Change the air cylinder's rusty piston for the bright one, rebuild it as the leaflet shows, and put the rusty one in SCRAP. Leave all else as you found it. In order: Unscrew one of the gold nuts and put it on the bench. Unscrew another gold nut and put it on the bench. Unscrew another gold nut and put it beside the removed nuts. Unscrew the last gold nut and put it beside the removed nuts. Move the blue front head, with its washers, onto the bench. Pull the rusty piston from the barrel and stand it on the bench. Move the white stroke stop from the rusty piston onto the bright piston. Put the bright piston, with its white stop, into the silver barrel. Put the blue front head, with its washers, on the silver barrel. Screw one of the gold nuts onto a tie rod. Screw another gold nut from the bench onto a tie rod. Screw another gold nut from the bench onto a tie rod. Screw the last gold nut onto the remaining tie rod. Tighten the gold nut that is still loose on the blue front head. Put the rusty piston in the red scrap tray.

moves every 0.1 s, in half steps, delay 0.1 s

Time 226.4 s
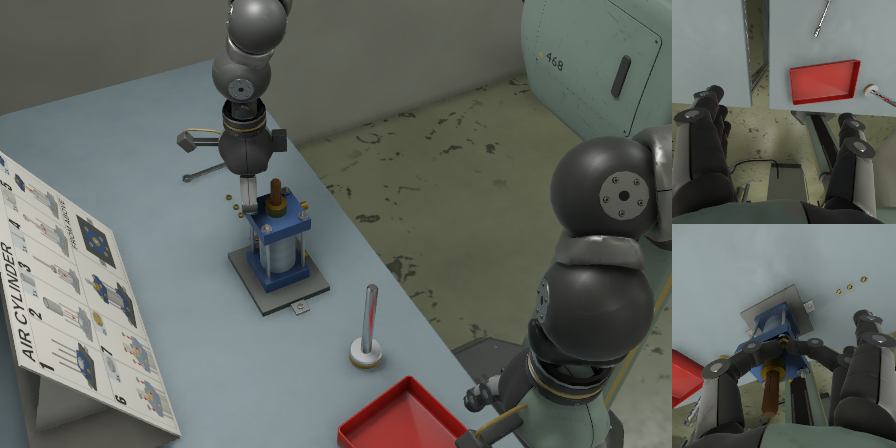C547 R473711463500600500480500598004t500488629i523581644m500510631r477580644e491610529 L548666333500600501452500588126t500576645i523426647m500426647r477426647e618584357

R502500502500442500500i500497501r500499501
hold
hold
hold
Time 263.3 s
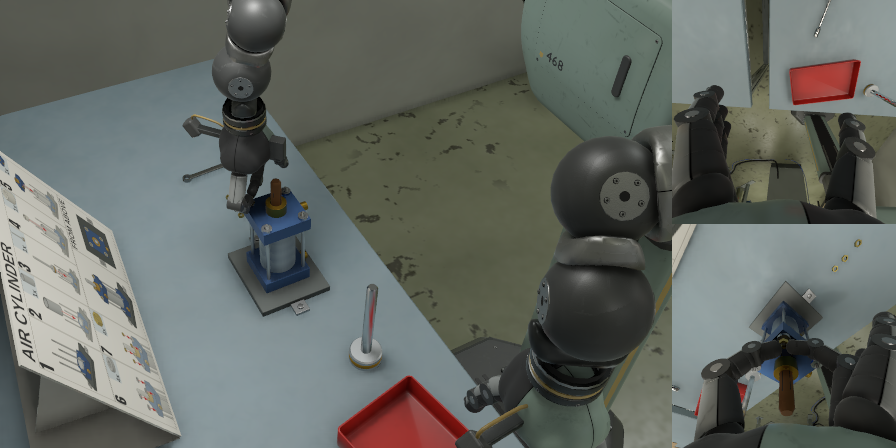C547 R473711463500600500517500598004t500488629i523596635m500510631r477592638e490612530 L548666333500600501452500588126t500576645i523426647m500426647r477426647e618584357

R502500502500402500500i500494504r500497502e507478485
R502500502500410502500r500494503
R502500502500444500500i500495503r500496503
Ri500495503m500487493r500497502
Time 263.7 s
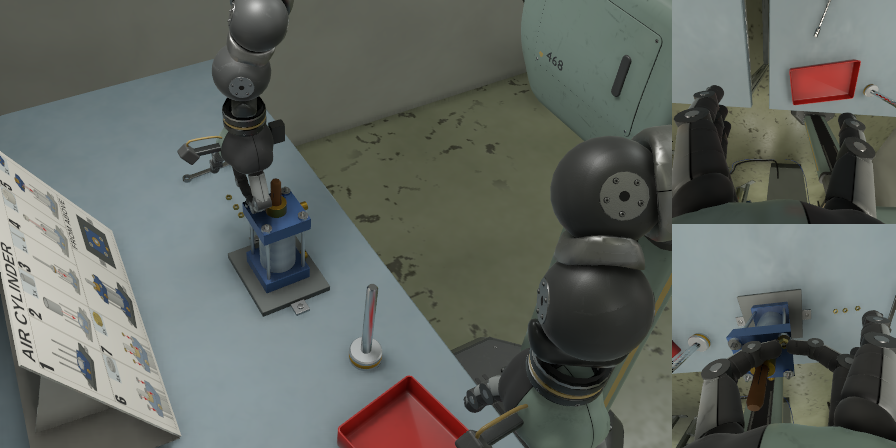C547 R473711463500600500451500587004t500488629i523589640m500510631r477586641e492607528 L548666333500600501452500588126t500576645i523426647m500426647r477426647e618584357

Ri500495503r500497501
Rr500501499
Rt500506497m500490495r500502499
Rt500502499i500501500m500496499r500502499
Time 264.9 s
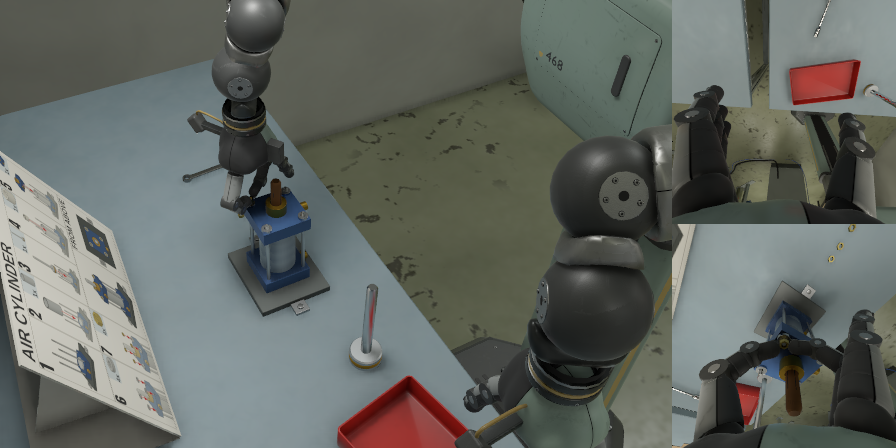C547 R473711463500600500551500586008t500486629i523584643m500513631r477585642e490613530 L548666333500600501452500588126t500576645i523426647m500426647r477426647e618584357

R502498502500602500500r500511492e499508496
R502498502500562500500i500515489r500512491
R502498500500522500500i500513489r500510493
hold
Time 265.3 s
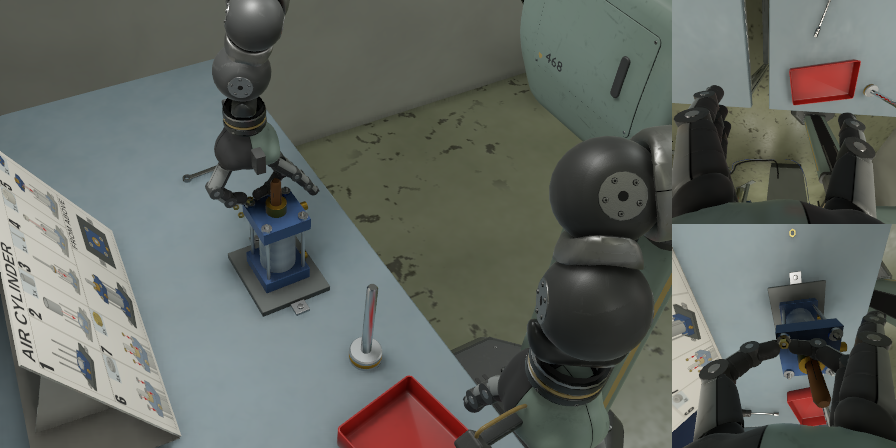C547 R473711463500600500591500542008t500486629i523594637m500513631r477597634e490615531 L548666333500600500452500588126t500576645i523426647m500426647r477426647e618585357

Ri500507494r500504497
R502498502t500502500m500498500r500502498
Rt500505500m500495500
Rm500495500
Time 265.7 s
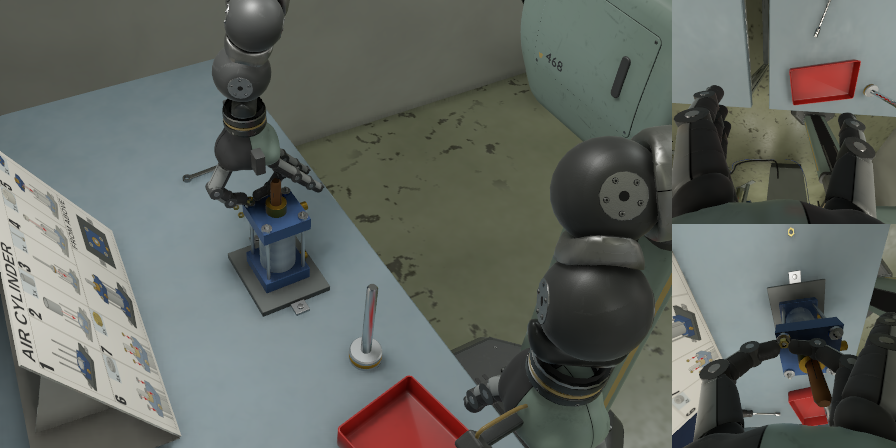C547 R473711463500600500591500542007t500487629i523600631m500512631r477602630e490615531 L548666333500600501452500588126t500576645i523426647m500426647r477426647e618585357

Rt500500499m500499499
Rt500502497i500500499m500494496r500502498
Ri500498502r500500499
R502500502500492500500t500504498i500497502m500494497r500499501
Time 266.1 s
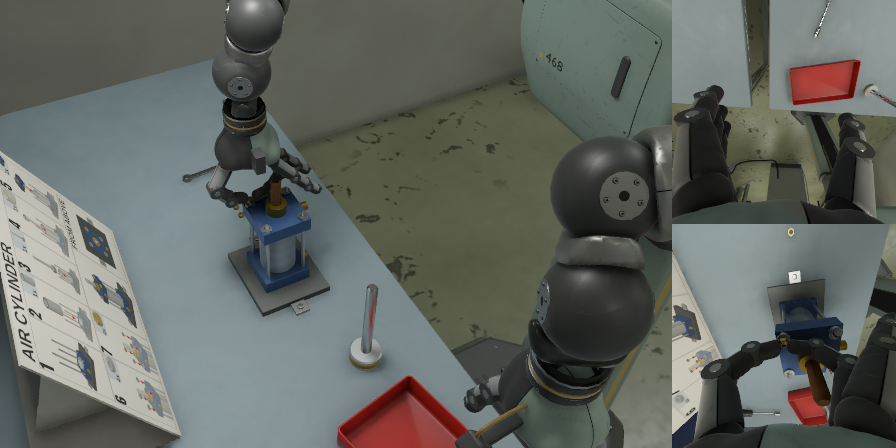C547 R473711463500600500591500542005t500488629i523600631m500511631r477599633e490615531 L548666333500600501452500588126t500576645i523426647m500426647r477426647e618585357

R500498502500454500500i500498502m500493497r500499501
R500498502500414500500t500505497i500497502m500493496r500499501
R502500502500396502500t500505497i500494504m500491495r500498501e506478489
R502500502500392502500t500506497r500497502
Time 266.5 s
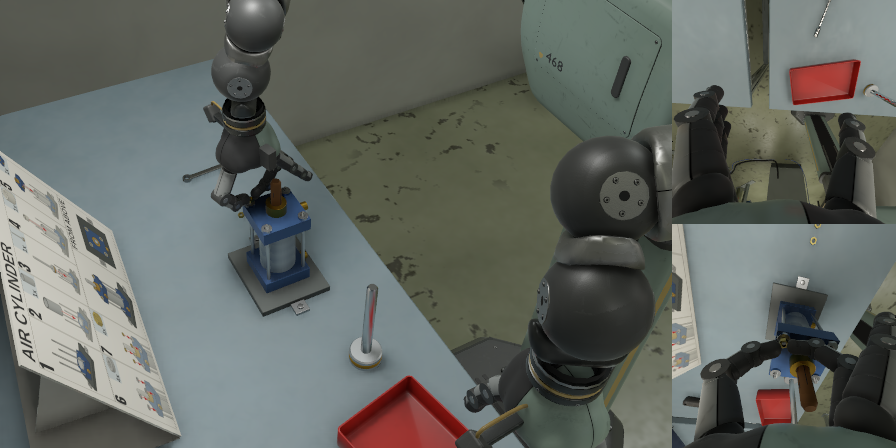C547 R473711463500600500563500577005t500488629i523596635m500511631r477596635e490614530 L548666333500600501452500588126t500576645i523426647m500426647r477426647e618585357

R502498502500394500500t500506496i500493504m500490494r500497502
R502498502498390500500t500507496i500493504m500489494r500494504
R502500502498392500500i500493504m500488493r500493504
R502498502500400500500i500494503r500494504e502494492
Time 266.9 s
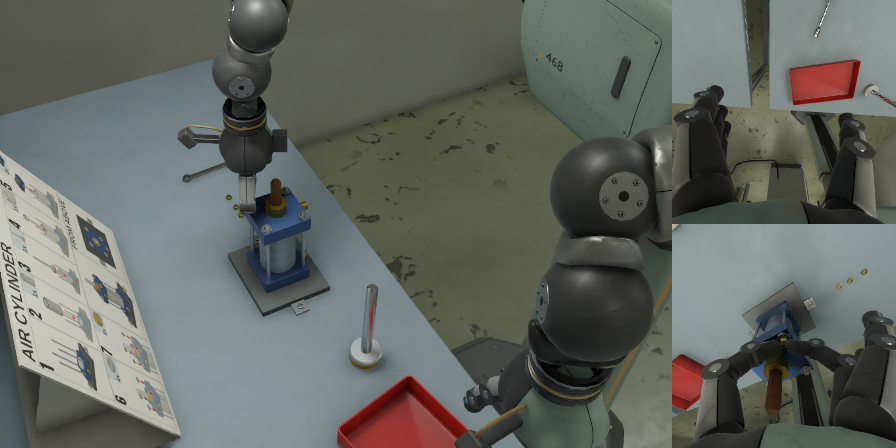C547 R473711463500600500486500599005t500488629i523588640m500511631r477591638e491609529 L548666333500600501452500588126t500576645i523426647m500426647r477426647e618585357

R502498502500438500500t500508495i500495503m500487493r500494504
R502500500500478500500i500495503r500494504
Ri500496502r500496502
Ri500496502r500499500
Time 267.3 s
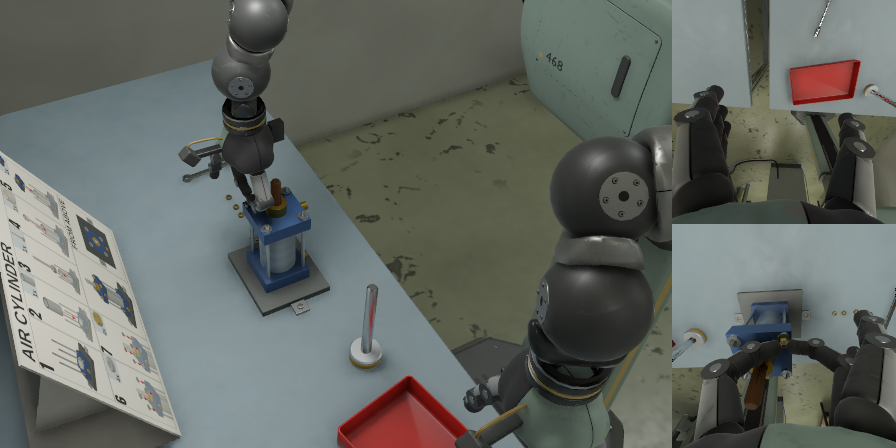C547 R473711463500600500450500586005t500488629i523582643m500511631r477584643e492608528 L548666333500600501452500588126t500576645i523426647m500426647r477426647e618584357

Rt500506496i500498501m500490494
R500500502500504500500t500502499i500501500m500496499r500501500
R500500502500512500500t500499500i500502499m500500501
R500500502500544502500m500501500
R502500502500578500500t500499500m500502500
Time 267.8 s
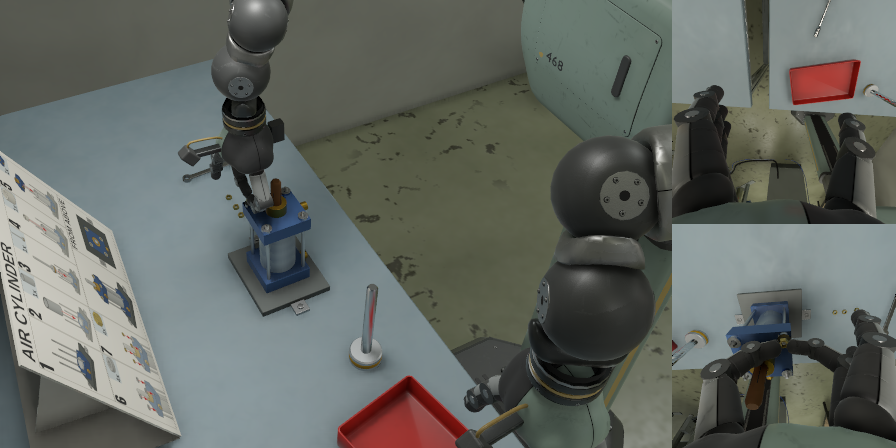C547 R473711463500600500454500589005t500488629i523580644m500511631r477584643e492608528 L548666333500600501452500588126t500576645i523426647m500426647r477426647e618584357

R502500502500594500500t500498500
R502500502500596500500i500503498r500502499
R502500502500594500500t500499500i500510495r500508495
R502498502500596500500i500511494r500510493
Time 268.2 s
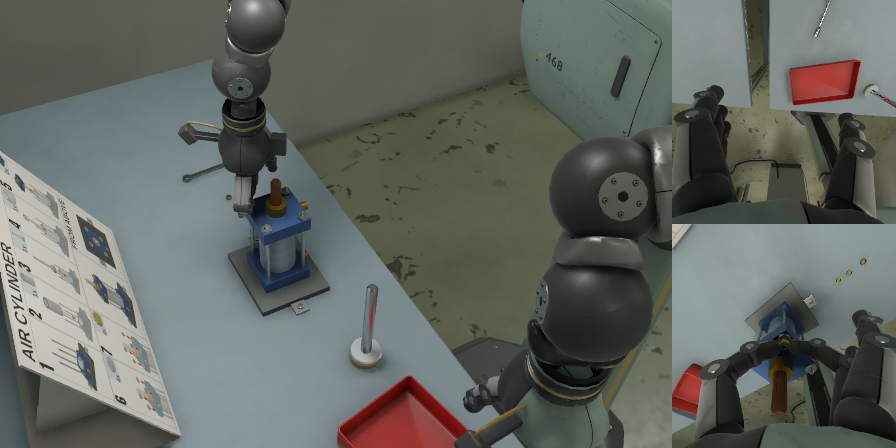C547 R473711463500600500518500598009t500486629i523582643m500513631r477584643e490613530 L548666333500600501452500588126t500576645i523426647m500426647r477426647e618584357

R502498502500596500500i500511493r500509493e496514497
R502500502500590500500i500508494r500507495e502494492
R502498502500554500500i500508494r500508494
R502498500500518500500i500507495r500507495
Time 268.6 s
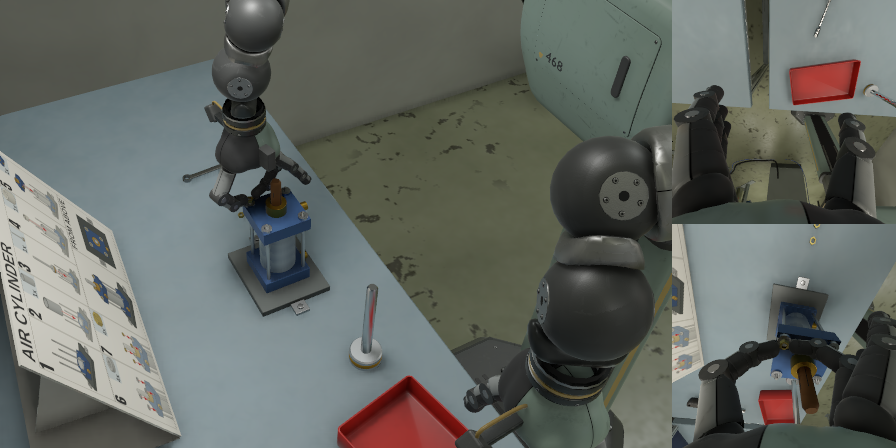C547 R473711463500600500578500562009t500486629i523594636m500513631r477595636e490614531 L548666333500600501452500588126t500576645i523426647m500426647r477426647e618585357

R502498502i500505496r500505496
hold
Ri500501499
Ri500503497
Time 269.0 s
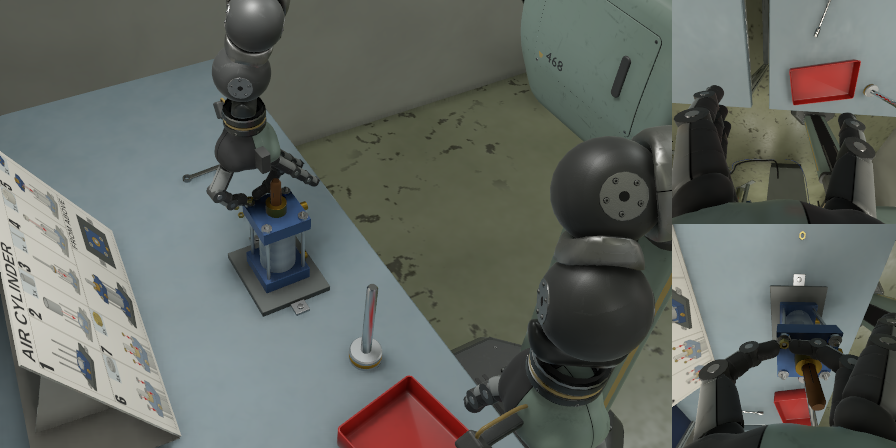C547 R473711463500600500583500556009t500486629i523600631m500513631r477601631e490614531 L548666333500600501452500588126t500576645i523426647m500426647r477426647e618584357

Rt500504500i500503497m500496500r500501499
Rt500505500m500494500
Rt500505500
Rt500500499m500498498
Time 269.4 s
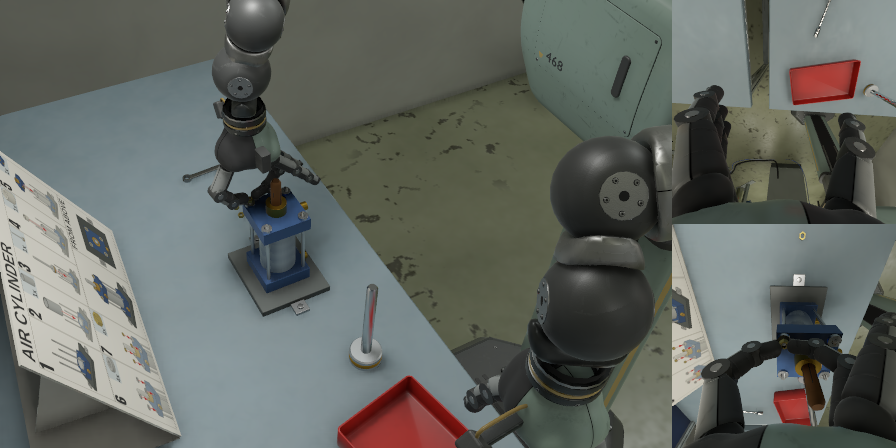C547 R473711463500600500583500556004t500488629i523599632m500511632r477602629e490614531 L548666333500600501452500588126t500576645i523426647m500426647r477426647e618584357

Rt500501498i500502498m500494496r500498501
Rt500502497i500499500m500494495r500496504
Rt500503498i500499501m500494497r500494505
R502498500i500499501r500494505
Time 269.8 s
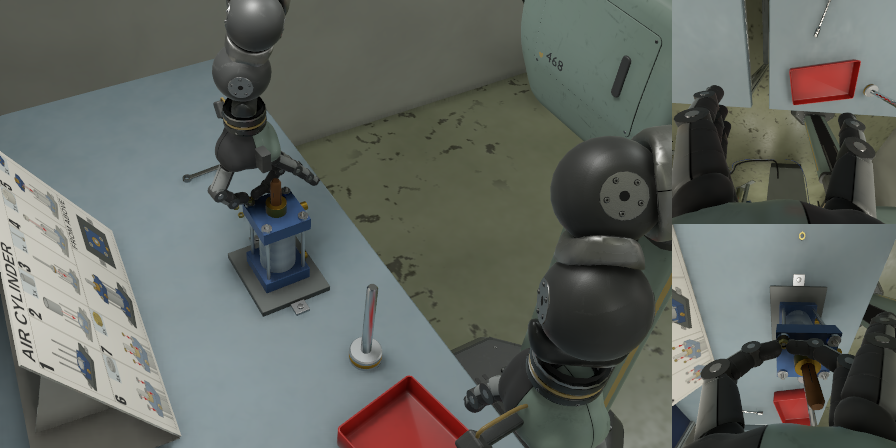C547 R473711463500600500583500556004t500488629i523597634m500510631r477600631e490614531 L548666333500600501452500588126t500576645i523426647m500426647r477426647e618584357

R502496502500478500500t500504498i500499501m500493496r500494505
R502496502500436500500i500497502m500492496r500493505e504484491
R502496500500408500500
R502498500500400500500t500505497i500496503m500491495
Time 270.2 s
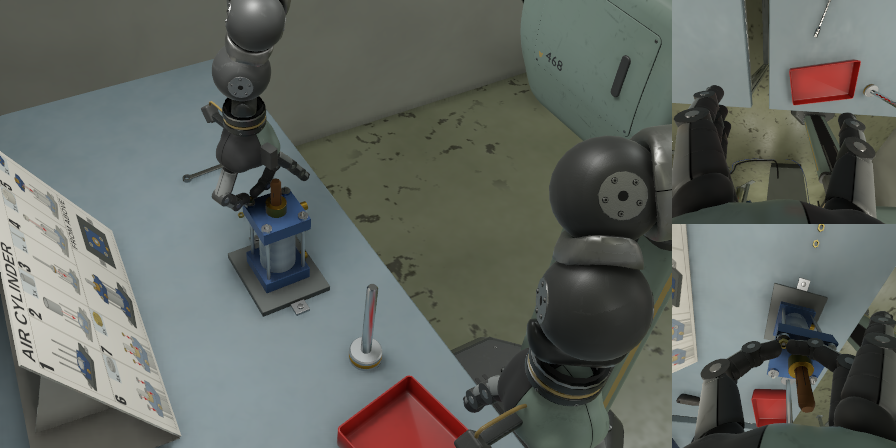C547 R473711463500600500561500579004t500488629i523594636m500510631r477592638e490612530 L548666333500600501452500588126t500576645i523426647m500426647r477426647e618584357

R502498500498400500500t500506497i500494504m500490495r500495503
R502498502498398500500r500494504e508478489
R502498502500400500500e506484489
R502498502500400502500i500497502m500490494r500496502e501498494
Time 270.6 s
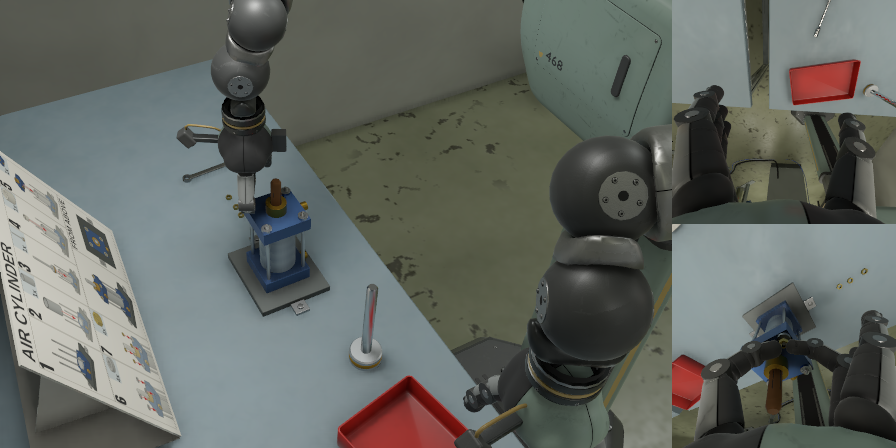C547 R473711463500600500488500599004t500488629i523588640m500510631r477586641e492608529 L548666333500600501452500588126t500576645i523426647m500426647r477426647e618584357

R502496502500422502500t500506496i500497502r500499501
R502494502500464500500
R502492502
R502488502r500503498
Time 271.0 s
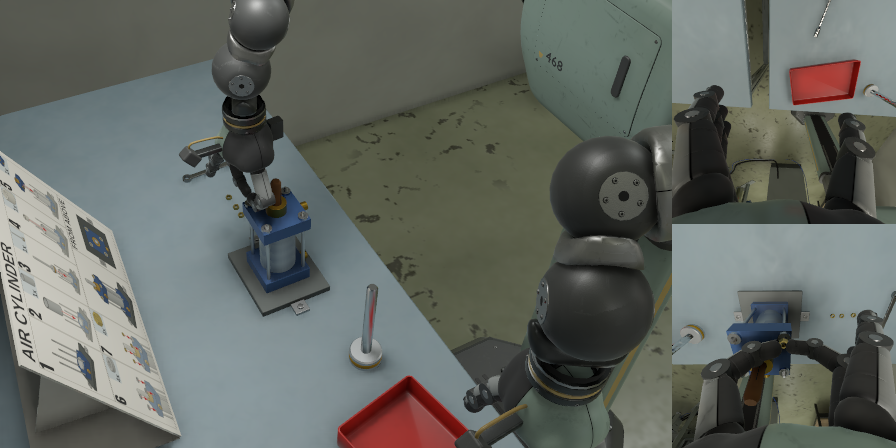C547 R473710463500600500446500584004t500488629i523585642m500510631r477585643e492607528 L548666333500600501452500588126t500576645i523426647m500426647r477426647e618584357

R502484502
R502482502
R502486502
R502492502
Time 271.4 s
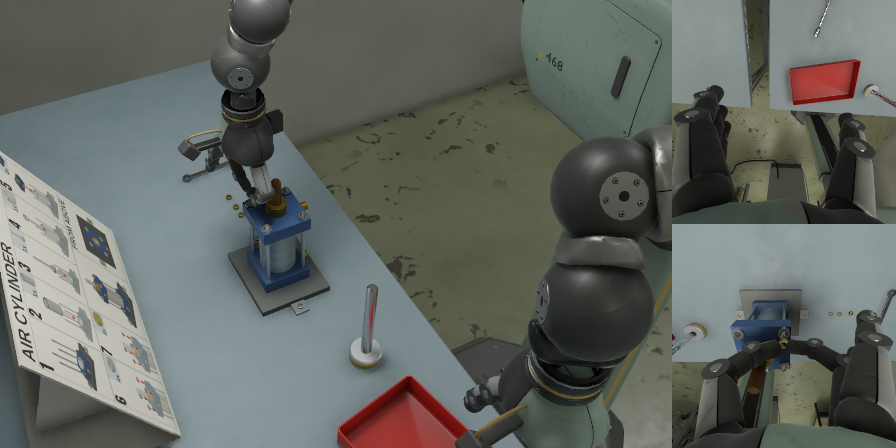C547 R473707463500600500446500584004t500488629i523585642m500510631r477586642e493605529 L548666333500600501452500588126t500576645i523426647m500426647r477426647e618584357

hold
hold
R501478504500508500500
R500460510502518500500
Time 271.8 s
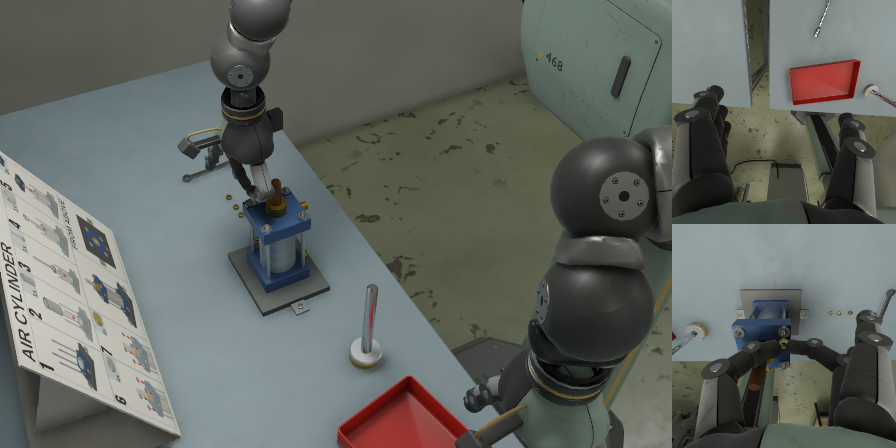C547 R473706463500600500447500585004t500488629i523585642m500510631r477586642e493605529 L548666333500600501452500588126t500576645i523426647m500426647r477426647e618584357

R500462522502524502500
R497474534502528502500
R493486545504532501500
R490496551504534501500
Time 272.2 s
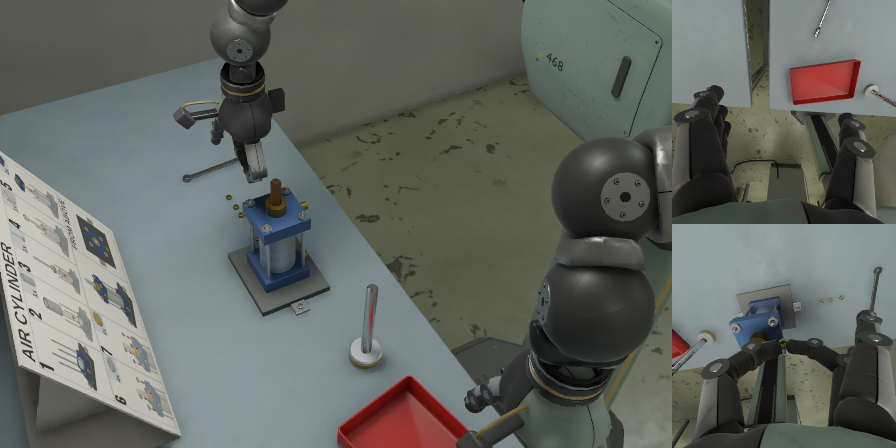C547 R472699468499600502464498593004t500488629i523585642m500510631r477586642e494602533 L548666333500600501452500588126t500576645i523426647m500426647r477426647e618584357

R489502555504536501500
R491504555504536501500
R493512552504536501500
R493524545504536499500
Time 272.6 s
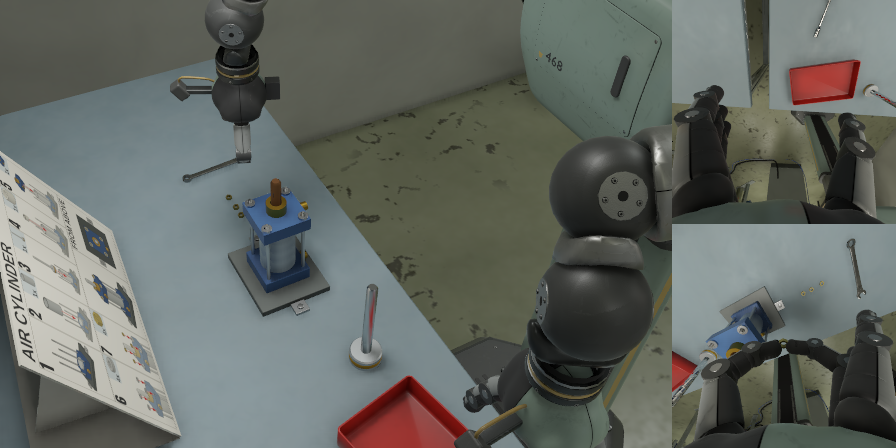C547 R469700480499600505491495599004t500488629i523585642m500510631r477586642e495603541 L548666333500600501452500588126t500576645i523426647m500426647r477426647e618584357

R495536536504536499500
R496544528506534501500
R498550518504534501500
R500552510504536499500
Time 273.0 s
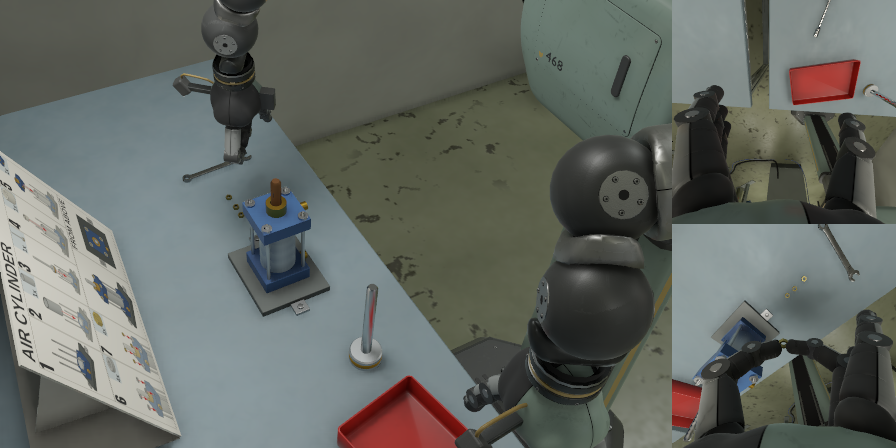C547 R468708487501600508518492598004t500488629i523585642m500510631r477586642e493609545 L548666333500600500452500588126t500576645i523426647m500426647r477426647e618584357

R501552506504536499500
R502552502502536498500
R502552502502536498500
R502552502504536499500e490528480
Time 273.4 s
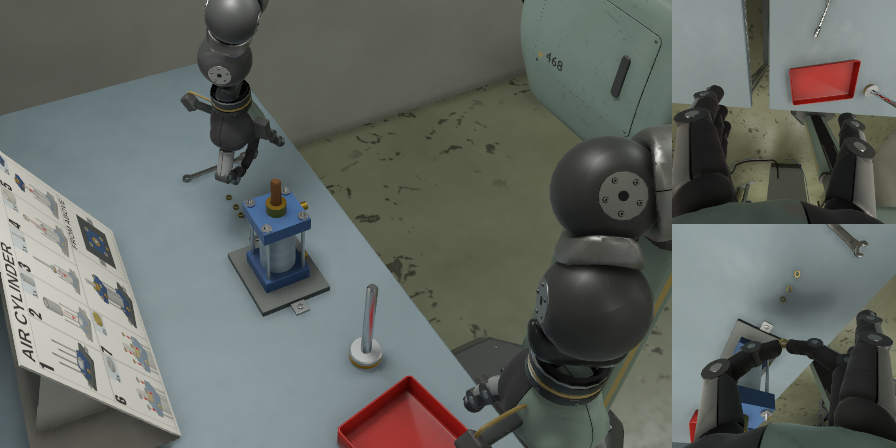C547 R468720488506599510545489589004t500488629i523585642m500510631r477586642e490616543 L548666333500600500452500588126t500576645i523426647m500426647r477426647e618584357

R500552502504536499500
R500552500502534498500
R502554500502534498500
R502552502502536498500
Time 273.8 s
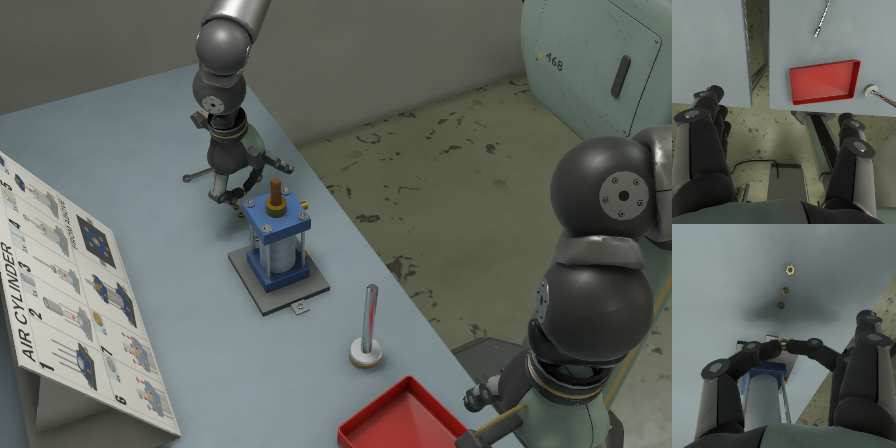C547 R468732488510599511567485573004t500488629i523585642m500510631r477586642e488623539 L548666333500600500452500588126t500576645i523426647m500426647r477426647e618584357

R502552502502536498500
R502550502500534498500
R502546502500526498500
R502538502500516500500
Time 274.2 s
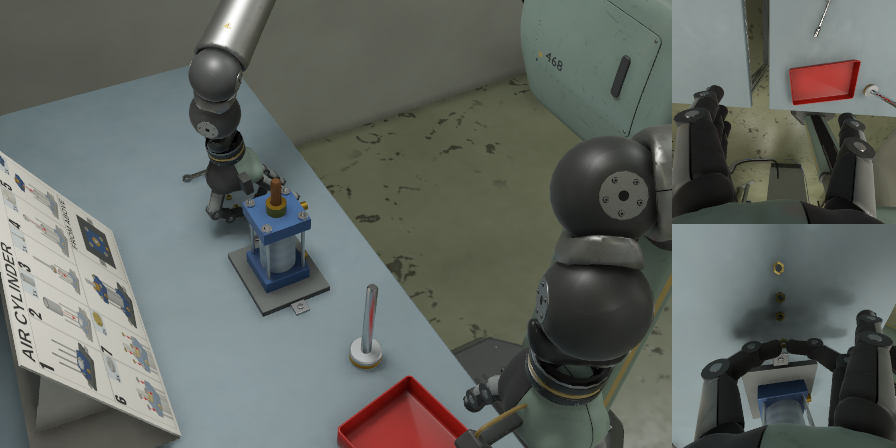C547 R468744488514599509583483553004t500488629i523585642m500510631r477586642e487632537 L548666333500600500452500588126t500576645i523426647m500426647r477426647e618584357

R502522500500508500500
hold
hold
hold
hold
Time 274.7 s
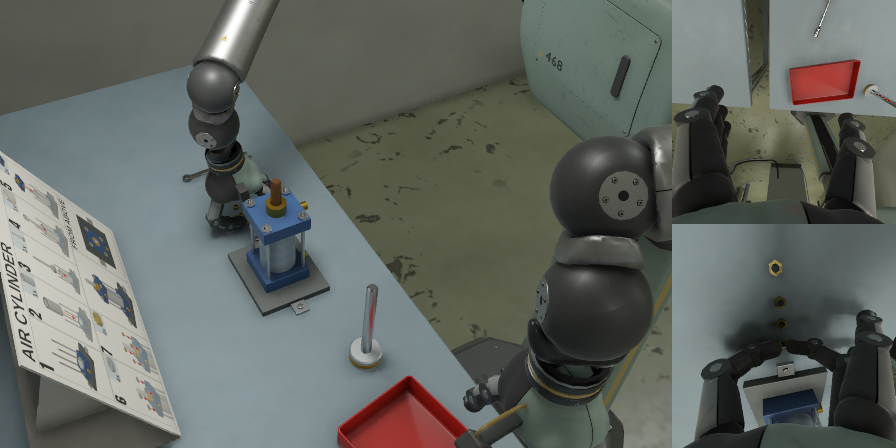C547 R468748488515598509586483548004t500488629i523585642m500510631r477586642e487636536 L548666333500600501452500588126t500576645i523426647m500426647r477426647e618584357

R502502502
R502504502
R502506500
R502506500
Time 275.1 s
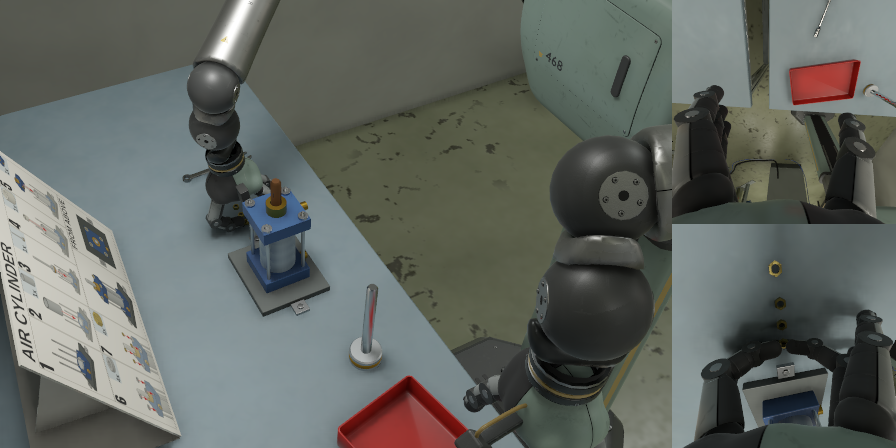C547 R468749488515598509586483548004t500488629i523585642m500510631r477586642e487636536 L548666333500600500452500588126t500576645i523426647m500426647r477426647e618584357

R502504502
R502498502
hold
hold
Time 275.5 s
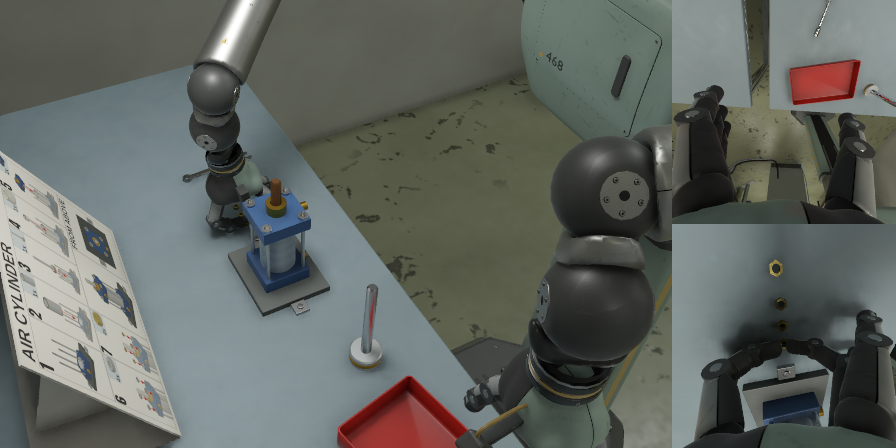C547 R468749488515598509586483548004t500489629i523585642m500510631r477586642e487637536 L548666333500600500452500588126t500576645i523426647m500426647r477426647e618584357

hold
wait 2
Rt500504498m500494497r500502499
Rt500501500m500499500r500501500
Rt500499500m500501500
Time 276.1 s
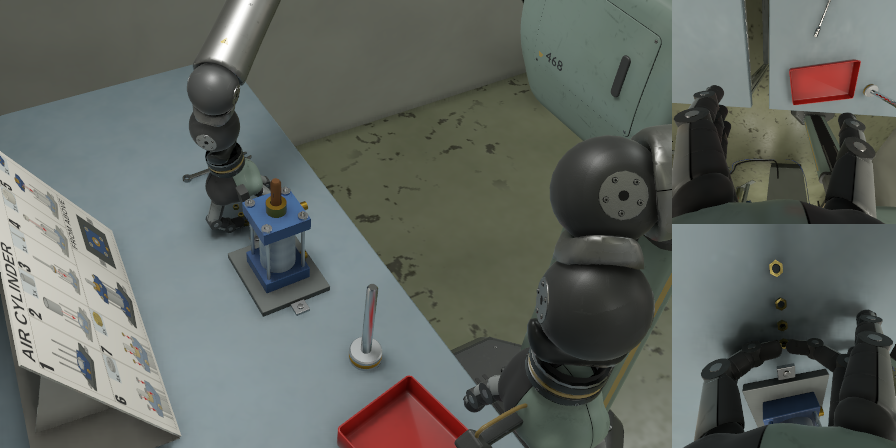C547 R468749488515598509586483548004t500489629i523585642m500510631r477586642e487637536 L548666333500600500452500588126t500576645i523426647m500426647r477426647e618584357

hold
Rt500498500m500502500
Rt500496500i500507495m500504500r500507495
Ri500512491m500503499r500509493
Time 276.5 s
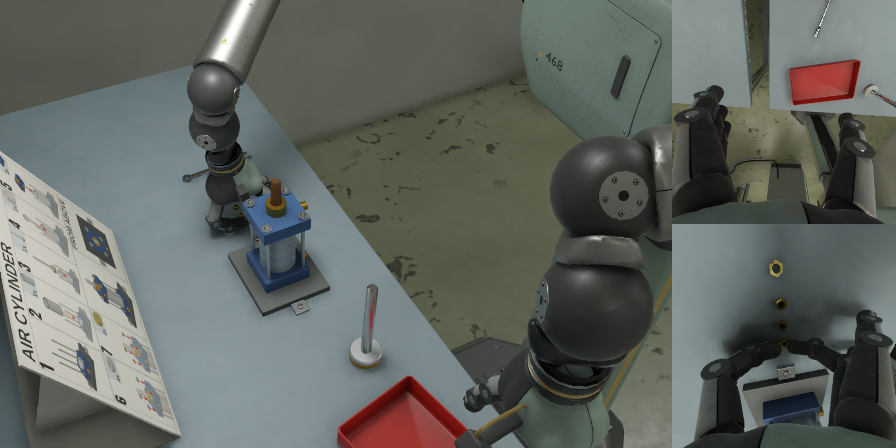C547 R468749488515598509586483548005t500488629i523585642m500511631r477585642e487637536 L548666333500600500452500588126t500576645i523426647m500426647r477426647e618584357

Ri500513491r500514490
Ri500511492r500513490
Ri500507494r500509493
R502492500
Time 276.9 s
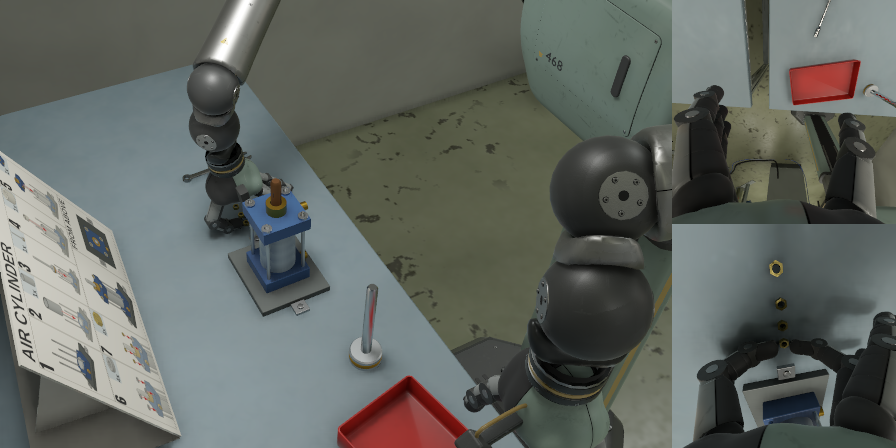C547 R468749488515598509586483548011t500485629i523599633m500514631r477595636e487637536 L548666333500600500452500588126t500576645i523426647m500426647r477426647e618584357

R502478500i500502498r500504497
R502460502i500502498
R502442502500502500500r500504496
R504426501r500503497
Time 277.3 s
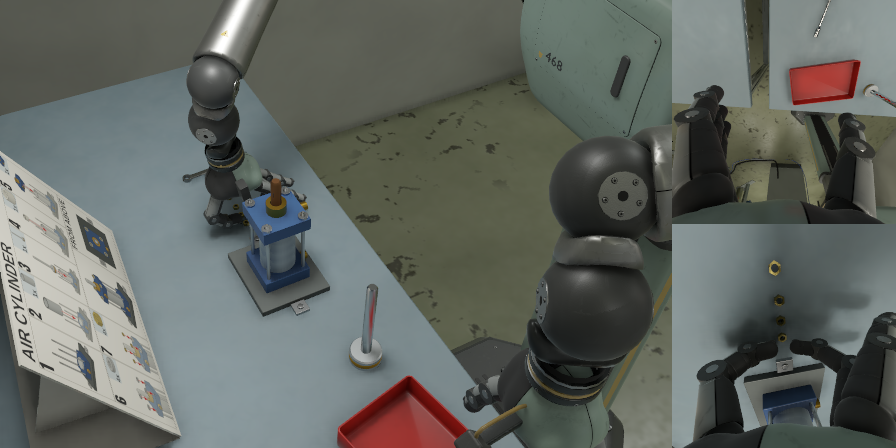C547 R468745488515598509586483549012t500484629i523599632m500514631r477600632e487634537 L548666333500600501452500588126t500576645i523426647m500426647r477426647e618584357

R505412497
R506404491i500503498
R512404482e508442489
R518408471i500504496e511432476
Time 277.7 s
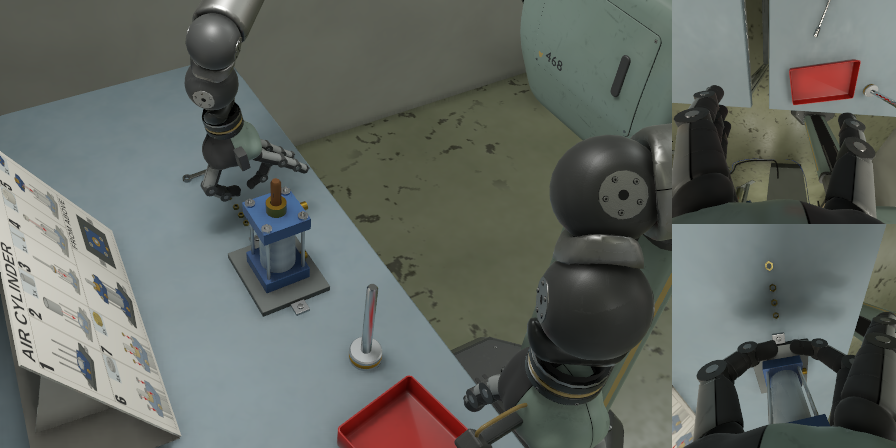C547 R468727487515599508586483548012t500484629i523598633m500514631r477602629e488625541 L548666333500600500452500588126t500576645i523426647m500426647r477426647e618584357

R525416458i500503497e514428462
R528428455500506500500e512442462
R521454469500520502500
R511476484500530502500
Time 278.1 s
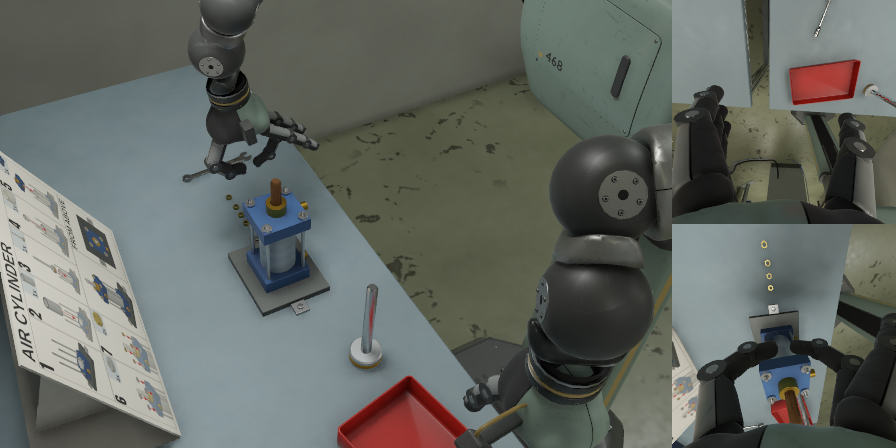C547 R473708478515599508587483546012t500484629i523602630m500514631r477602629e491610536 L548666333500600500452500588126t500576645i523426647m500426647r477426647e618584357

R508486489498536502500
R508486489497536504500e501500504
R510486490499536504500e506484501
R511484488499536504500e506484499
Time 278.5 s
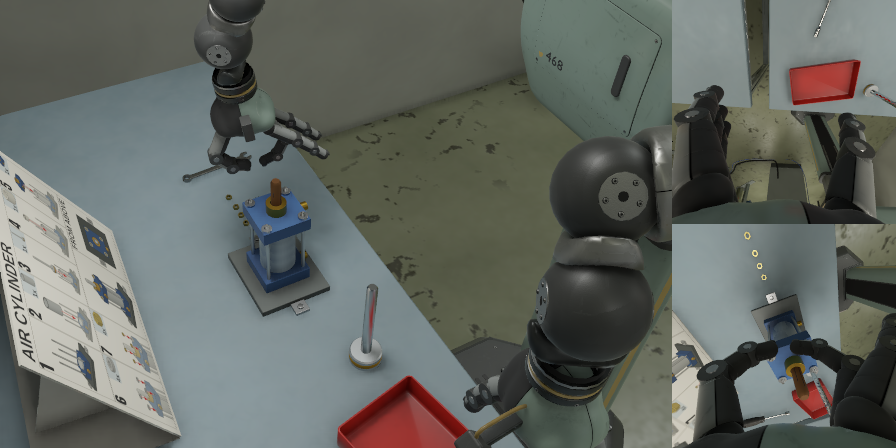C547 R475704475514599503596486523012t500484629i523602629m500514631r477602629e492610538 L547666333500600501452500588126t500576645i523426647m500426647r477426647e618584357

R511482486499536504500
R511484488499536504500
R509484487499536504500
R511484488501536504500
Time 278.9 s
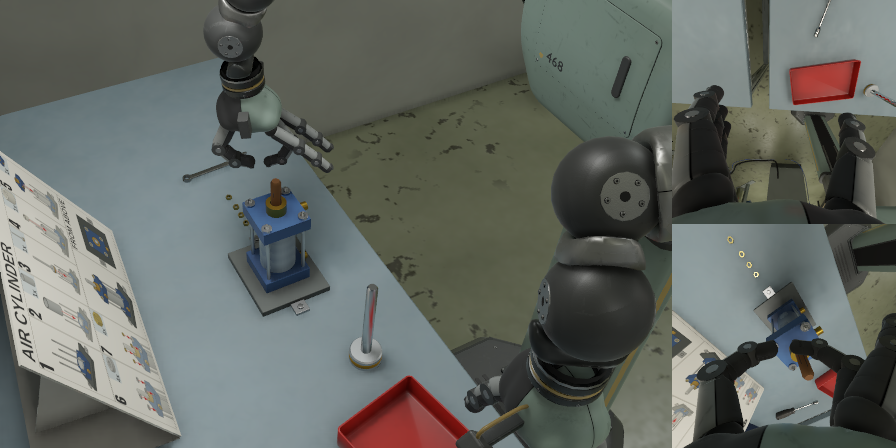C547 R477701471511599499599489495012t500484629i523602629m500514631r477602629e493607539 L548666333500600501452500588126t500576645i523426647m500426647r477426647e618585357

R511484488501536504500
R511484488502536502500e502490492
R511484488502536502500e507476487
R511484486501536504500e507478487
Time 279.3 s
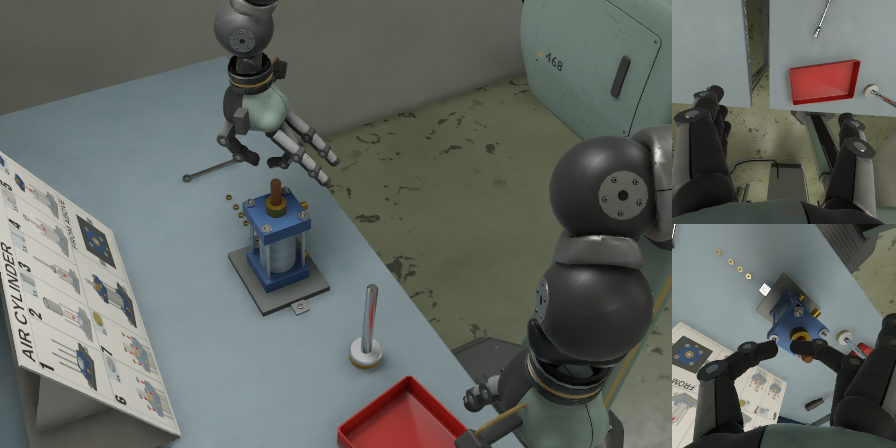C547 R479698468508600498594492468012t500484629i523602629m500514631r477602629e493607539 L548666333500600500452500588126t500576645i523426647m500426647r477426647e618584357

R511484486501536504500e504488489
R509484487502536502500
R509484487502536502500
R511484488502536502500e506482481
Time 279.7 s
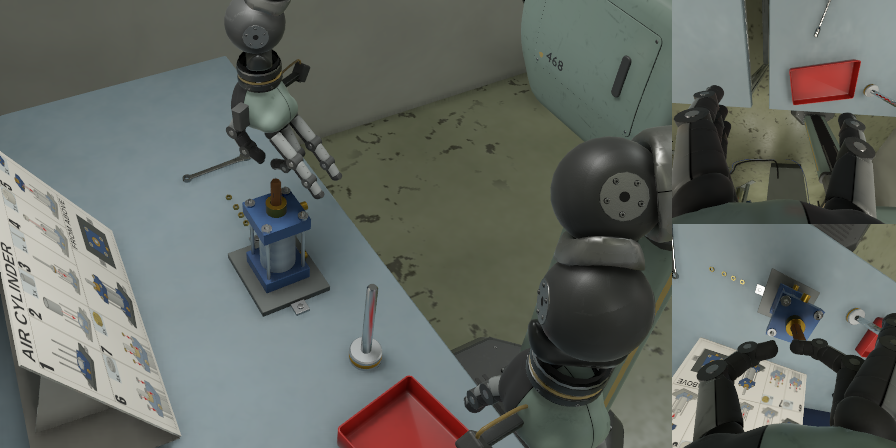C547 R480694465504600497582495443012t500484629i523602629m500514631r477602629e494603537 L548666333500600501452500588126t500576645i523426647m500426647r477426647e618584357

R511486488504536503500e509476477
R511484488504534503500e505486476
R511484488504536503500e505490476
R509490487502532502500e507486477
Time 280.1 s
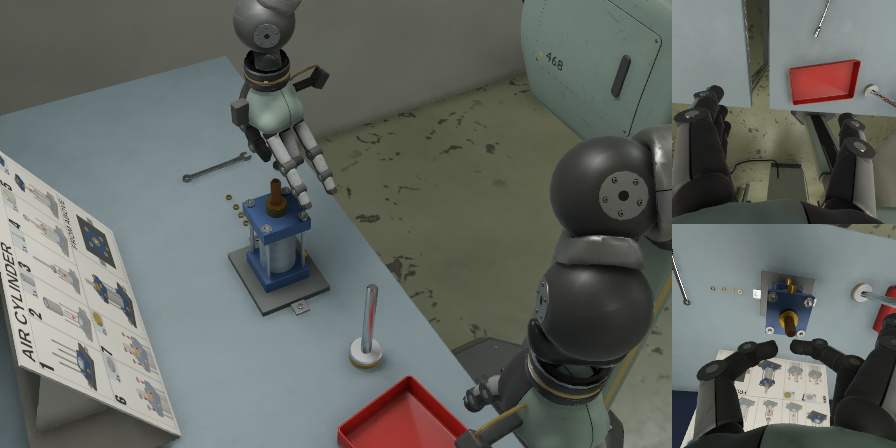C547 R482691462502600499563498423012t500484629i523602629m500514631r477602629e495599533 L548666333500600501452500588126t500576645i523426647m500426647r477426647e618584357

R506506493502522502500e504490480
R504514499502514500500e501498486
hold
hold
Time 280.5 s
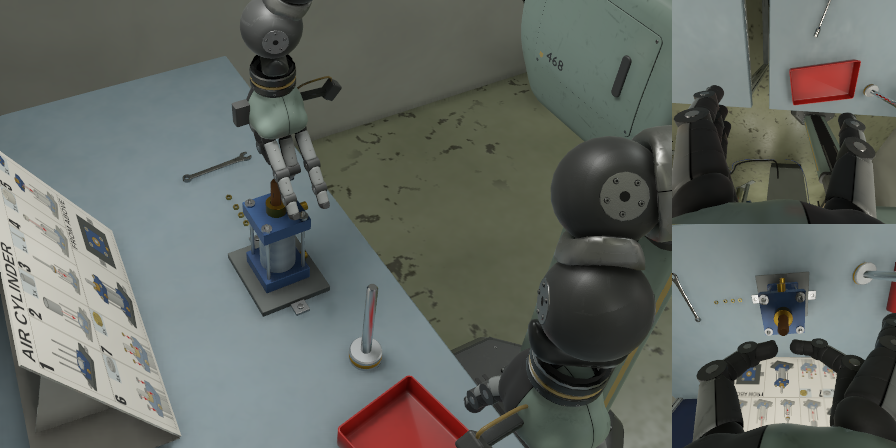C547 R483692460500600500548500412012t500484629i523602629m500514631r477602629e497597529 L548666333500600501452500588126t500576645i523426647m500426647r477426647e618584357

hold
hold
Rt500499502m500501502r500499501
Rt500490509i500494505m500510508r500494505
Rt500469518i500484511m500532517r500484511
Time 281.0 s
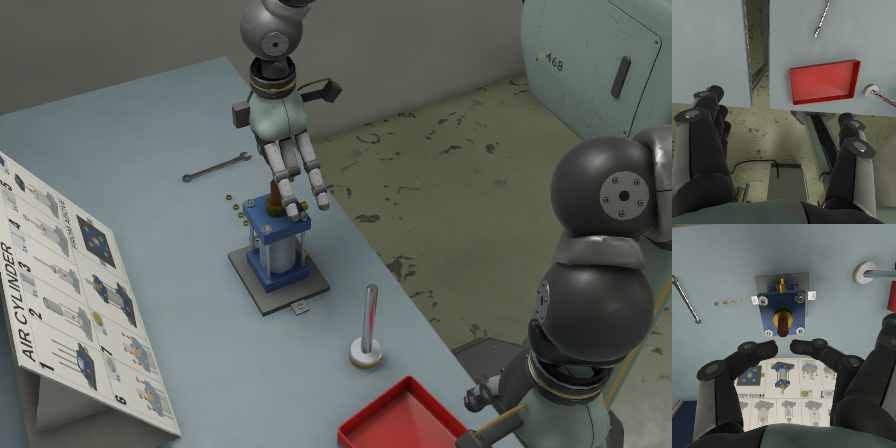C547 R483692460500600500548500412012t500484629i523602629m500514631r477602629e497597529 L548666333500600500452500588126t500576645i523426647m500426647r477426647e618584357

Rt500450516i500476515m500550515r500477515
Rt500454507i500478512m500547506r500478512
Rt500466499m500529499
Rt500482496i500493503m500513497
